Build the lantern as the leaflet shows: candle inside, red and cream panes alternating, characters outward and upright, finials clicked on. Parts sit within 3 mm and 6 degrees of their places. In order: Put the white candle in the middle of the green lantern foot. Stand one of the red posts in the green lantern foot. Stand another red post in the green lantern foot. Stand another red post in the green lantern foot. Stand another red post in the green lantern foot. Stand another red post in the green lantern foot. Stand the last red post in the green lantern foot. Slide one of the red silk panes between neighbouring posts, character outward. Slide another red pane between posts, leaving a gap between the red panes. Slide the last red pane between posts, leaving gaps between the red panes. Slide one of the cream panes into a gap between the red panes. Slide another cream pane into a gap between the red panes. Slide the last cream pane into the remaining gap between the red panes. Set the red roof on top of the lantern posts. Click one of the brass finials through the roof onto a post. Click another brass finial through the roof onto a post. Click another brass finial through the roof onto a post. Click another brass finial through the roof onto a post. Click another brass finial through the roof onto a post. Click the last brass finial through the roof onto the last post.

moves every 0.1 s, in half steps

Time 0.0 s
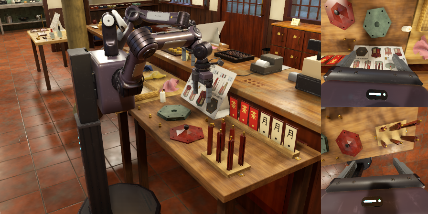C524 R543630568500600500537500407110e481556523 L538623686500600500463500593110e461553696

R498498502 L496500501
hold
R496494501
R496488501e504490503 L498500502e507496504
R498482502e505482503 Le508492510
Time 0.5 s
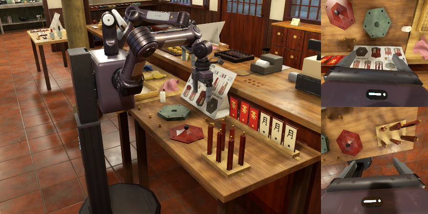C524 R543629568500600500537500407110e481555523 L538624686500600500463500593110e461553696

R498480502e505478503 Le508488512
R498478502e505478503 Le508488512
R496474499e504474503 Le508486512
R496470499e504470503 Le509484514
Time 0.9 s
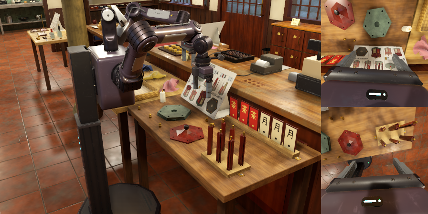C524 R543623568500600500537500407110e481550523 L538624686500600500463500593110e462549699

R498464502e505466503 Le511482515
R498462502e505462503 Le511480517
R496462501e505460503 Le511478517
R496460501e505458503 Le511476515
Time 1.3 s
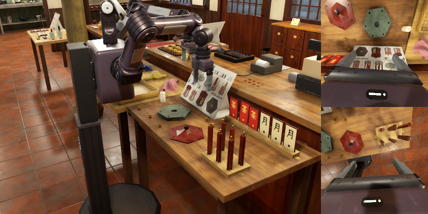C524 R543615568500600500537500407110e481542523 L538624686500600500463500593110e463544703

R498456502e505458503 Le514478513
R498456502e505458505 Le514478513
R496456501e503458505 Le512478511
R496454501e503458505 Le512478511
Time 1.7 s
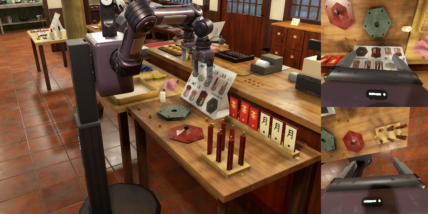C524 R543605568500600500537500407110e481533523 L539624686500600500463500593110e465539706

R498454502e503458505 L496500501e514480511
R498458502e505458505 Le514480509
R496460501e505458505 Le515480507
R496460499e505460503 Le513480507
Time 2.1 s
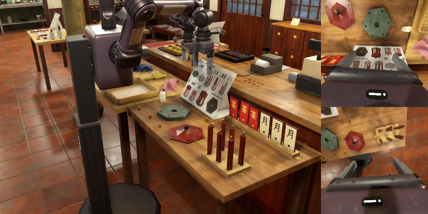C524 R543596568500600500537500407110e481523524 L538624686500600500463500593110e468534709

R498462500e505460503 Le513480505
R498464502e508462502 Le513480505
R496468501e508466502 L498498502e513482505
R496474501e505472503 Le510486502
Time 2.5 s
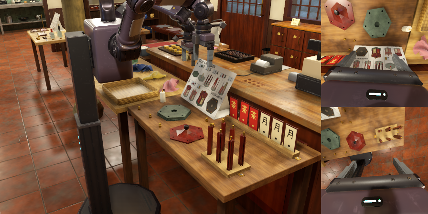C524 R543589568500600500537500407110e481515523 L539624686500600500463500593110e470529710

R496476501e505476505 Le508490502
R496478501e505480505 Le508492502
R496484501e505484505 L496496501
R496490501e505490505
